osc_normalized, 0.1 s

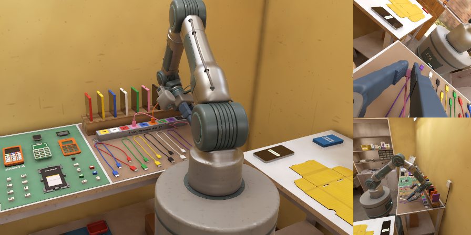R 431 -11 80, -73 -38 -57, -61 75 27, 11. Base. Camera -764 212 622, 91 -11 -39, -11 -99 3

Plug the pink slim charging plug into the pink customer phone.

[0.057, 0.034, 0.056, 0.095, -0.041, 0.032, 0.82, 0.000, 0.000, 0.000]
